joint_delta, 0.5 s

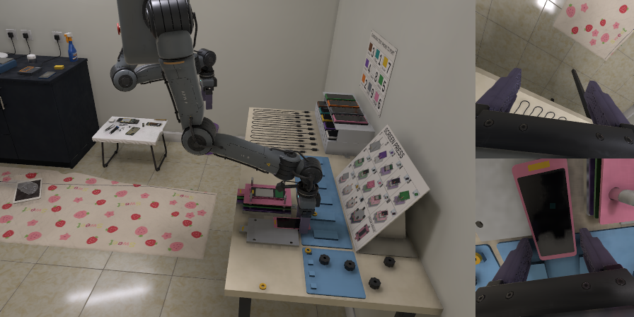R joints 6 2 19 73 2 -79 -3, 433 -387 21, 0 -1 -100, 30 95 -1, 71. L joints -32 -1 9 134 16 -102 -23, 239 311 195, 0 0 -100, 0 100 0, 94. Torso joints 620. Base. Camera -54 -1219 828, 24 82 -52, 96 -27 3

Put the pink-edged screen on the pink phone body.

R500500500500500500500480 B500500500
